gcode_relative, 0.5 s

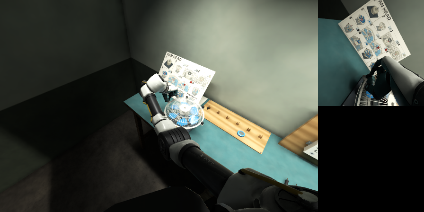R 637 -246 137, -14 -19 -97, 71 -71 3, 2, tips 19 34 106, 19 57 108, 7 45 63, -10 43 56, -22 41 51. Base. Head -15 46. Camera 80 -23 708, 66 -18 -73, -26 -97 0

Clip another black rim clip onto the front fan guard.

G91 G1 X0.3 Y-0.5 Z-10.2 A0.0 B0.0 C0.0 S0.0
